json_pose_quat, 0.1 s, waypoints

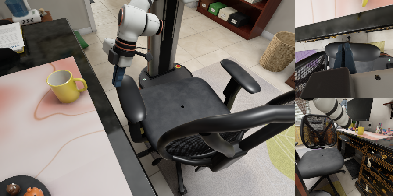R 414 -556 830, 9 -37 -92, -99 -12 -5, 5. Camera 803 -657 1227, -54 32 -78, 49 87 1
{"arm": {"position": [0.414, -0.556, 0.830], "rotation": [0.112, 0.732, -0.653, 0.161], "gripper": 0.005}}

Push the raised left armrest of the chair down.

{"arm": {"position": [0.417, -0.520, 0.771], "rotation": [0.015, 0.756, -0.649, 0.084], "gripper": 0.000}}
